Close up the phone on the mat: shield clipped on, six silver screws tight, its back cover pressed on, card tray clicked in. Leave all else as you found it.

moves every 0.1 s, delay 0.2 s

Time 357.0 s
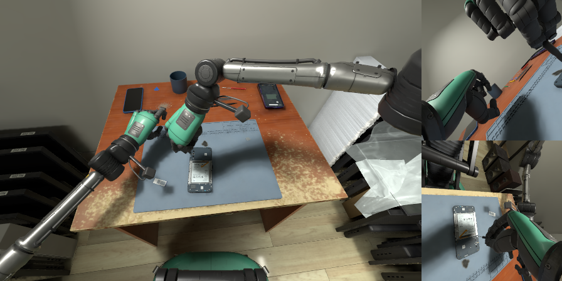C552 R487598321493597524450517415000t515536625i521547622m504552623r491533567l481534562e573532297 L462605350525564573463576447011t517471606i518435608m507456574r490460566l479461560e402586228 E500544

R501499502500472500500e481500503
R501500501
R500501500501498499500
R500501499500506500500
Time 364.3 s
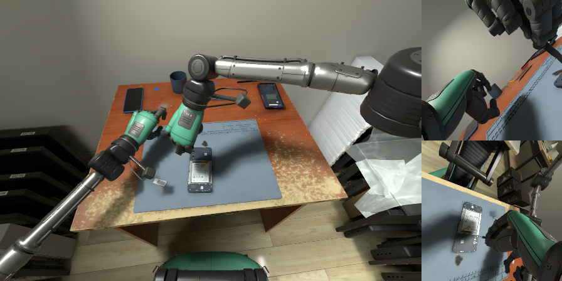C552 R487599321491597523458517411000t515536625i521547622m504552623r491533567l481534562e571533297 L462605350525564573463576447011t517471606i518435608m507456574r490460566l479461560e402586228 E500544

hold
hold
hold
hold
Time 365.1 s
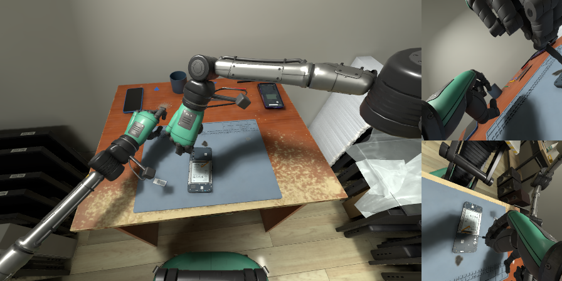C552 R487599321491597523458517411000t515536625i521547622m504552623r491533567l481534562e571533297 L462605350525564573463576447011t517471606i518435608m507456574r490460566l479461560e402586228 E500544

R500499500500503500500
R501500500500503500500
hold
hold
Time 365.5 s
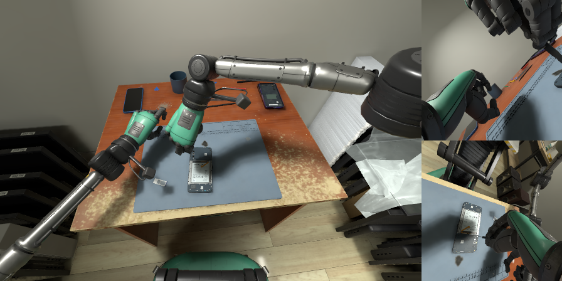C552 R487599321491597523456517412000t515536625i521547622m504552623r491533567l481534562e571533297 L462605350525564573463576447011t517471606i518435608m507456574r490460566l479461560e402586228 E500544

R500501500
hold
hold
hold
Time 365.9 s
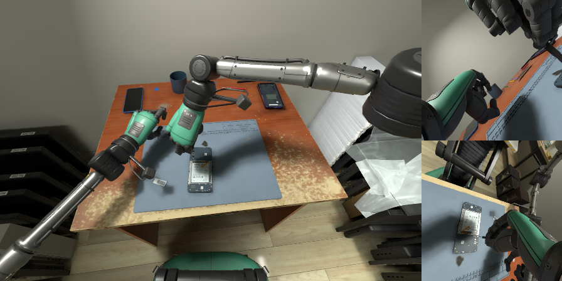C552 R487599321491597523455517412000t515536625i521547622m504552623r491533567l481534562e571533297 L462605350525564573463576447011t517471606i518435608m507456574r490460566l479461560e402586228 E500544

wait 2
R500501499
R501501499500501500500
R501501499500504500500
R500500500500507500500
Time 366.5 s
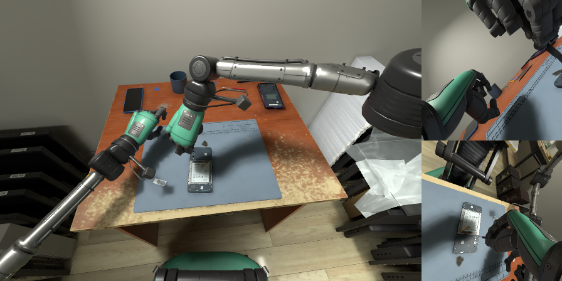C552 R487599321492597523454517413000t515536625i521547622m504552623r491533567l481534562e572533297 L462605350525564573463576447011t517471606i518435608m507456574r490460566l479461560e402586228 E500544

R499500499500511500500
R499500499500514500500
R499500499500515500500e509494498
R499500500500515500500
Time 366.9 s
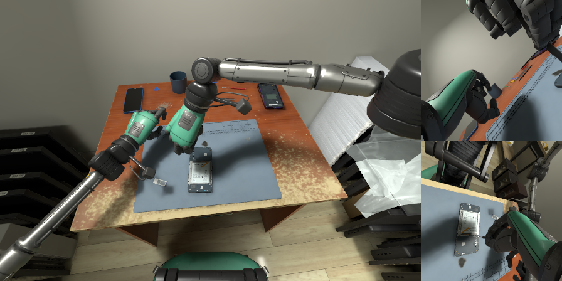C552 R487599320495597524443517419000t515536625i521547622m504552623r491533567l481534562e574533296 L462605350525564573463576447011t517471606i518435608m507456574r490460566l479461560e402586228 E500544

R499500499500515500500
R499501499500515500500
R499500499500515500500
R499500500500515500500
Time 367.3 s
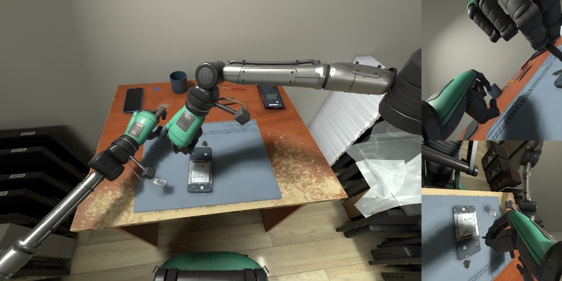C552 R487599320501597525426517435000t515536625i521547622m504551623r491533567l481534562e577531296 L462605350525564573463576447011t517471606i518435608m507456574r490460566l479461560e402586228 E500544

R499500500500515500500
R499500500500515500500e504492499
R499500500500515500500
R499500500500515500500
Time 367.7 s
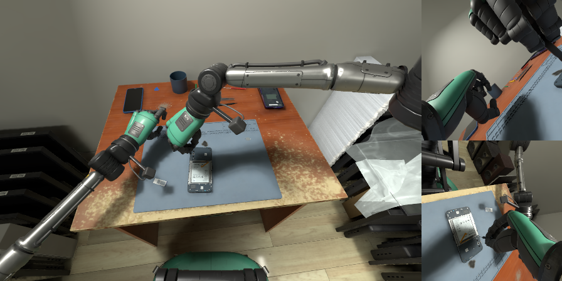C552 R487599320506597524415517450000t515536625i521547622m504552623r491533567l481534562e579529295 L462605350525564573463576447011t517471606i518435608m507456574r490460566l479461560e402586228 E500544

R499500499500515500500
R499500500500515500500
R499500500500513500500
R499500500500510500500
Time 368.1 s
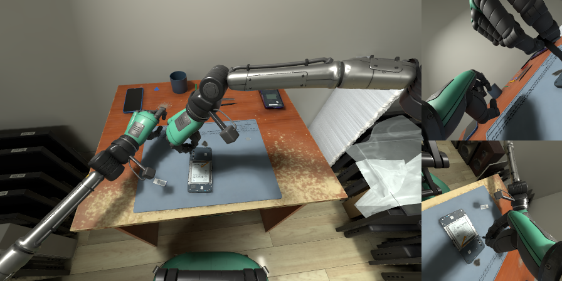C552 R487599320511597522407517469000t515536625i521547622m504552623r491533567l481534562e579526295 L462605350525564573463576447011t517471606i518435608m507456574r490460566l479461560e402586228 E500544

R499500500500506501500
hold
R500500500500500500500
Re499496500
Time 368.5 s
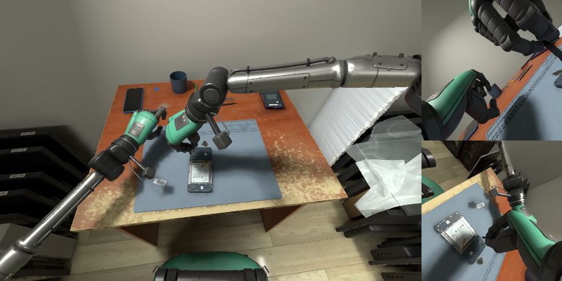C552 R486599320512597521404517478000t515536625i521547622m504552623r491533567l481534562e580525295 L462605350525564573463576447011t517471606i518435608m507456574r490460566l479461560e402586228 E500544

R500500500
hold
hold
R500500500500505500500
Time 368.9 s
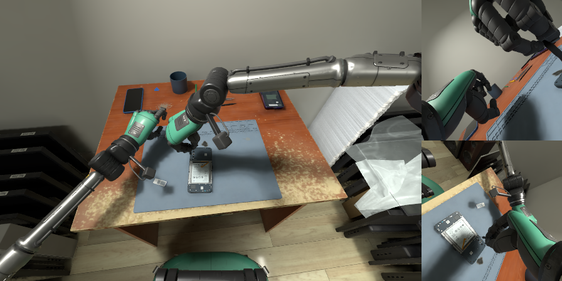C552 R486599320512597521404517478000t515536625i521547622m504552623r491533567l481534562e579524295 L462606350525564573463576447011t517471606i518435608m507456574r490460566l479461560e402586228 E500544

R499500500500510500500
R499500500500514500500
R499500500500517500500
R499500500500518500500
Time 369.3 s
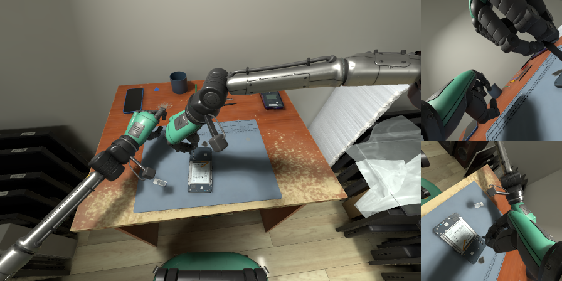C552 R486599320515597520402517489000t515536625i521547622m504552623r491533567l481534562e579523295 L462606350525564573463576447011t517471606i518435608m507456574r490460566l479461560e402586228 E500544

R498500500500519500500
R499500501500519500500e494491501
R499500501500519500500
R499500501500519500500
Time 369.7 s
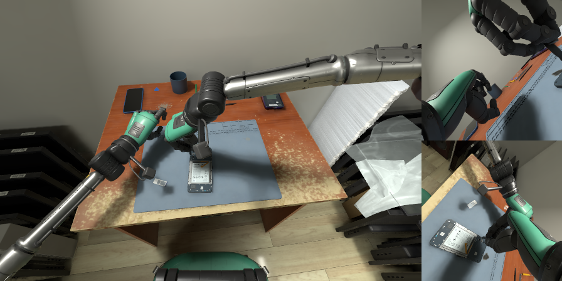C552 R486599320519597515403517515000t515536625i521547622m504552623r491533567l481534562e578520295 L462606350525564573463576447011t517471606i518435608m507456574r490460566l479461560e402586228 E500544

R499501500500519500500
R499500501500519500500
R499500501500519500500
R499500501500519500500
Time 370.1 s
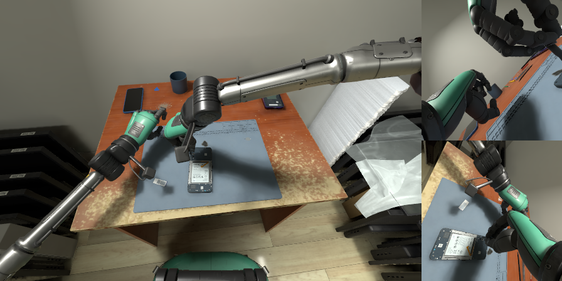C552 R486599320523597510410517540000t515536625i521547622m504552623r491533567l481534562e575518296 L462605350525564573463576447011t517471606i518435608m507456574r490460566l479461560e402586228 E500544

R499501501500519500500e490498502
R499500501500519500500
R499500501500519500500
R499501501500519500500
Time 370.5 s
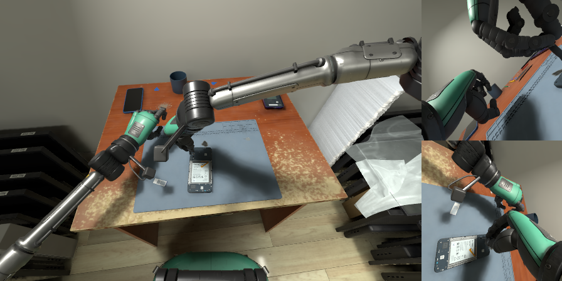C552 R485599321524597504423517562000t515536625i521547622m504552623r491533567l481534562e572518296 L462605350525564573463576447011t517471606i518435608m507456574r490460566l479461560e402586228 E500544

R500500501500519500500
R500500501500519499500
R500500502500519500500
R499500502500518500500e487500502
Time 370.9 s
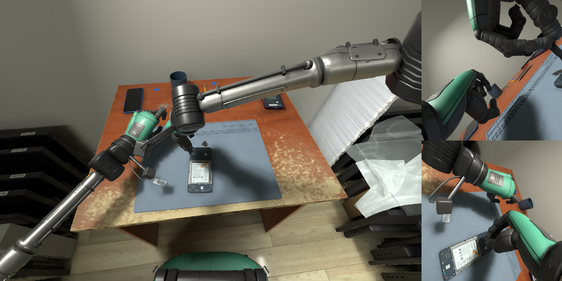C552 R485599321525597497443517580000t515536625i521547622m504552623r491533567l481534562e568519297 L462606350525564573463576447011t517471606i518435608m507456574r490460566l479461560e402586228 E500544

R500500502500518500500
R500500501500516499500
R500500501500513500500
R500501500500507500500
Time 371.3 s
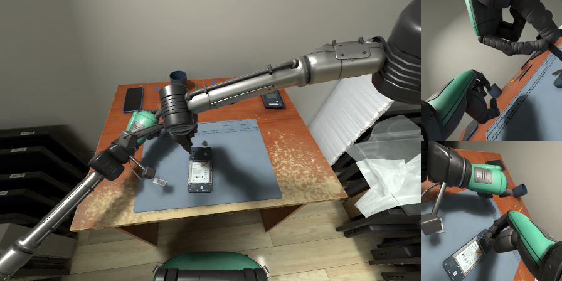C552 R485599321523597491464517592000t515536625i521547622m504552623r491533567l481534562e564519298 L462605350525564573463576447011t517471606i518435608m507456574r490460566l479461560e402586228 E500544

hold
hold
R500500500
hold
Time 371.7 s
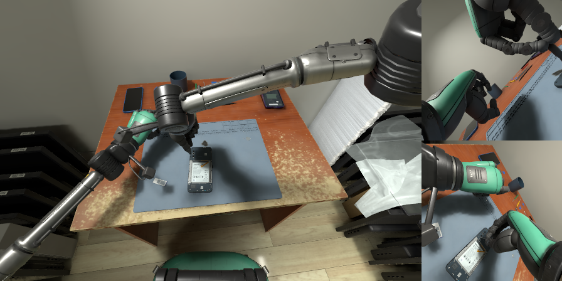C552 R485599321523597490470517594000t515536625i521547622m504551623r491533567l481534562e562520298 L462605350525564573463576447011t517471606i518435608m507456574r490460566l479461560e402586228 E500544

R500500500500502500500
R500500500500506500500
R500500500500511500500
R500500501500515500500
R500500501500517500500e489500500
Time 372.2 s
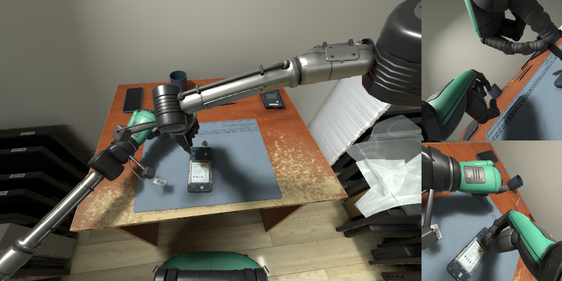C552 R485599321521597487480517596000t515536625i521547622m504552623r491533567l481534562e561520298 L462605350525564573463576447011t517471606i518435608m507456574r490460566l479461560e402586228 E500544

R500500501500517500500
R501500501500517500500
R501501501499518500500
R501500502499518500500
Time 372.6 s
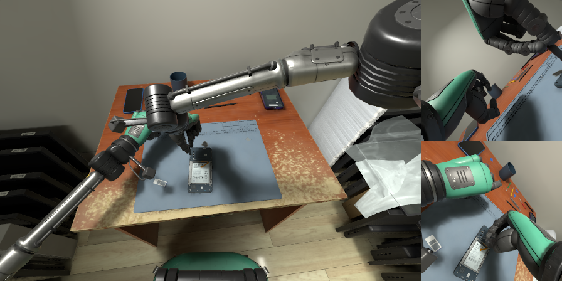C552 R485600322518597483500517599000t515536625i521547622m504552623r491533567l481534562e557521298 L462606350525564573463576447011t517471606i518435608m507456574r490460566l479461560e403586228 E500544

R500500501500518500500
R501500501500517500500
R501500501500517500500
R501501501500517500500e490502500
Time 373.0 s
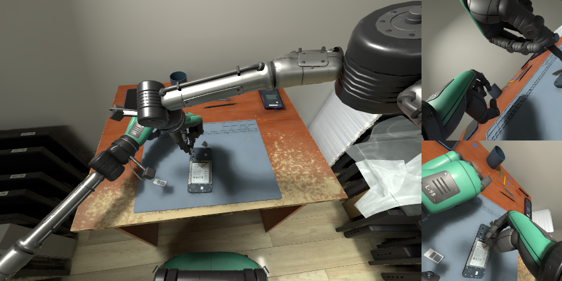C552 R485599322513597479525518595000t515536625i521547622m504552623r491533567l481534562e554523298 L462606350525564573463576447011t517471606i518435608m507456574r490460566l479461560e402586228 E500544

R501501501500518499500
R501500501500516499500
R501500500500513500500
R501500500500509500500
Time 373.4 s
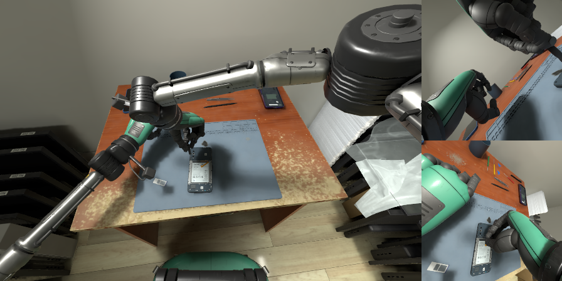C552 R485599323508597476547517587000t515536625i521547622m504552623r491533567l481534562e550524298 L462605350525564573463576447011t517471606i518435608m507456574r490460566l479461560e402586228 E500544

R500500500500505500500
hold
hold
hold
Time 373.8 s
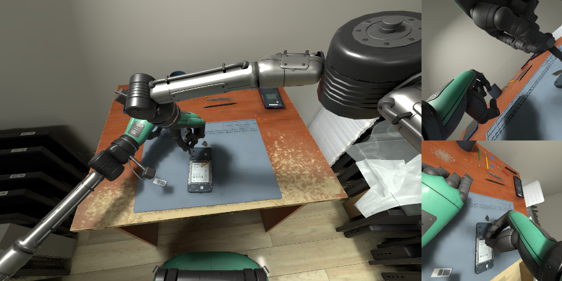C552 R485599323506597476554517582000t515536625i521547622m504552623r491533567l481534562e549525298 L462605350525564573463576447011t517471606i518435608m507456574r490460566l479461560e402586228 E500544

R501500500500504500500
R502500500500508500500
R502500500500513500500
R501500500500516500500
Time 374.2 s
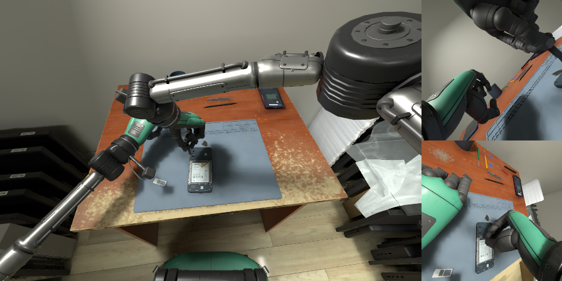C552 R485599323505597475558517579000t515536625i521547622m504552623r491533567l481534562e549526298 L462605350525564573463576447011t517471606i518435608m507456574r490460566l479461560e402586228 E500544

R501501501500518500500
R501501501500518500500e496515499
R502500500500518500500e498520499
R502501500499517500500e499521498
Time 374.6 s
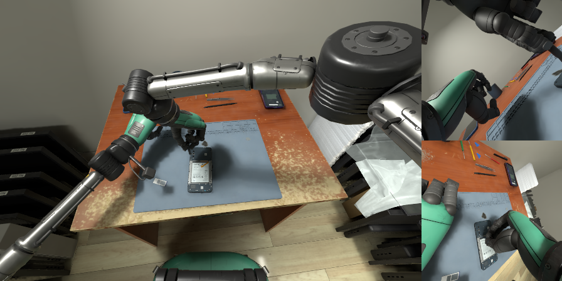C552 R486599323499597475575517564000t515536625i521547622m504552623r491533567l481534562e547529298 L462605350525564573463576447011t517471606i518435608m507456574r490460566l479461560e402586228 E500544

R502501500500517500500
R501501500500517500500
R501501500500515500500
R501500500500512500500
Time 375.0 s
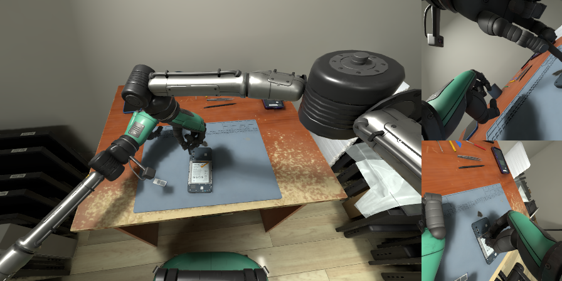C552 R486599323492597476588518544000t515536625i521547622m504551623r491533567l481534562e546535297 L462605350525564573463576447011t517471606i518435608m507456574r490460566l479461560e402586228 E500544

R501500500500507500500
hold
hold
R500499500500501500500
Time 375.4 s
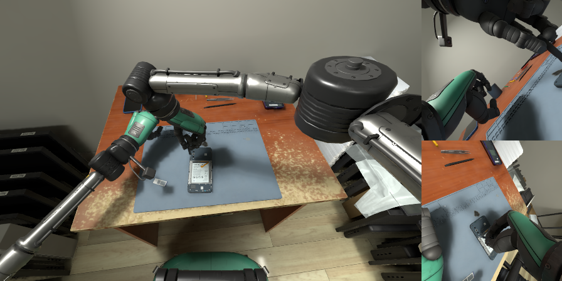C552 R486599323490597477593518533000t515536625i521547622m504552623r491533567l481534562e546536297 L462606350525564573463576447011t517471606i518435608m507456574r490460566l479461560e402586228 E500544

R501498499
R501497499500497500500
R500497500500491500500
R499497500500481500500
R497498500500470500500e507484502
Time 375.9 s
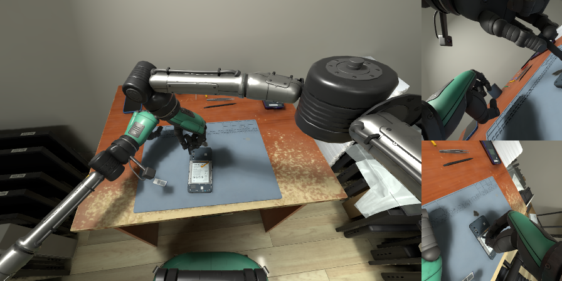C552 R486599323491597477591518537000t515536625i521547622m504552623r491533567l481534562e546536297 L462606350525564573463576447011t517471606i518435608m507456574r490460566l479461560e402586228 E500544

R497499500501457500500e510476503
R496499499501447500500
R497499497500442500500
R497499496500441500500
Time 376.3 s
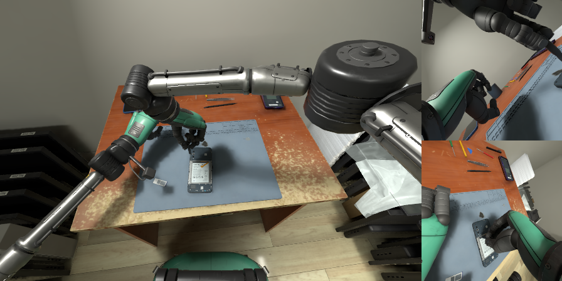C552 R486598323502597475566517573000t515536625i521547622m504552623r491533567l481534562e550528298 L462605350525564573463576447011t517471606i518435608m507456574r490460566l479461560e402586228 E500544

R498500496500441500500
R499500496501441501500e533491499
R500500496501441501500e536492497
R501500496500441500500e535494495
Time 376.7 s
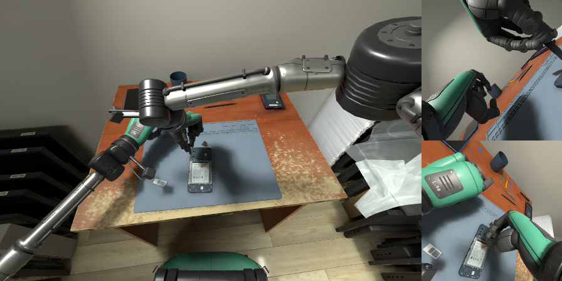C552 R485598322522597486481518597000t515536625i521547622m504552623r491533567l481534562e562525298 L462606350525564573463576447011t517471606i518435608m507456574r490460566l479461560e402586228 E500544

R501499496500441500500e534496493
R502499496500442501500e529497493
R502500497500445501500e524499494
R503500499500449501500
